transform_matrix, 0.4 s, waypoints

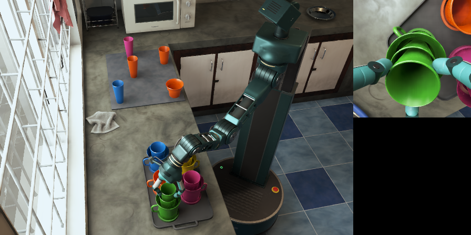R 699 -183 182, 11 -5 -99, -83 54 -12, 57, tips 0 -36 152, 32 18 152, -32 19 152. Base. Camera 1410 218 1375, -64 -33 -69, -47 88 1
matrix: -0.546 -0.831 0.106 0.699 -0.838 0.544 -0.050 -0.183 -0.016 -0.116 -0.993 0.182; gripper: 0.057; thumb: 0.000 -0.036 0.152; index: 0.032 0.018 0.152; middle: -0.032 0.019 0.152
base: 0.000 0.000 0.000

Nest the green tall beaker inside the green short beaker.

matrix: -0.546 -0.831 0.108 0.700 -0.837 0.544 -0.051 -0.182 -0.016 -0.118 -0.993 0.176; gripper: 0.042; thumb: 0.000 -0.029 0.151; index: 0.023 0.009 0.149; middle: -0.023 0.011 0.149
